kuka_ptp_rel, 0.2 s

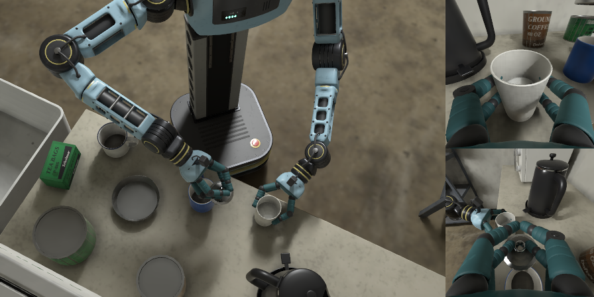R joints 70 79 -87 117 -104 16 -87, 547 -212 191, 68 55 -48, 63 -78 1, 0, tips 19 -6 130, 19 7 130, -19 16 131, -19 -16 131. L joints 35 2 -39 54 -89 34 -166, 609 -97 50, 44 -84 -31, -89 -46 0, 56, tips 19 37 131, 19 -35 131, -19 -35 131, -19 37 131. Torso joints 808. Camera 878 -375 1354, -35 16 -92, 33 94 4

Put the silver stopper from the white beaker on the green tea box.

R: PTP_REL {A1 -2.84, A2 8.64, A3 0.17, A4 4.69, A5 -15.34, A6 -2.72, A7 16.44}
L: PTP_REL {A1 0.01, A2 -0.01, A3 0.03, A4 -0.05, A5 0.04, A6 0.03, A7 -0.06}
L: GRIP(41.8)
